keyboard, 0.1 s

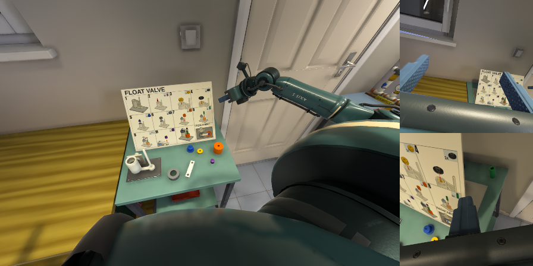R 97 338 541, -58 66 48, 70 11 70, 0. L -435 -31 -38, -13 7 99, 99 1 13, 110. Base. Head -30 45. Camera 534, 0 71 70, 100 0 0

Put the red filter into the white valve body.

R> f10 w8 e3 l1
